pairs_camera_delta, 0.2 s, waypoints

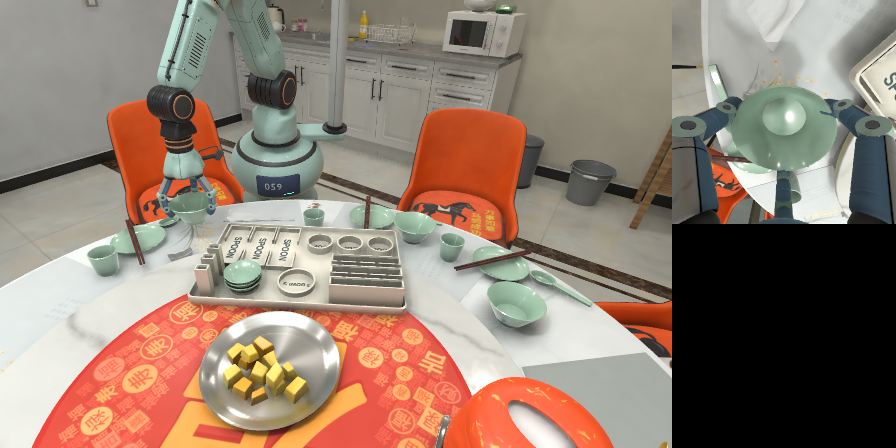R -362 -46 946, -2 85 53, 17 53 -83, 93, tips 0 -59 147, 46 25 147, -46 25 147. Base. Camera 569, 2 -84 -54

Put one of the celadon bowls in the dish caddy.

position x=+31 y=-16 z=-41 rotation rx=+0.2 ry=-7.6 rz=-4.8 grip=-14 thumb thumb_x=+0 thumb_y=+1 thumb_z=+0 index index_x=-6 index_y=-2 index_z=+0 middle middle_x=+5 middle_y=-1 middle_z=+0 | base forward=+0 left=+0 turn_left=+0.0
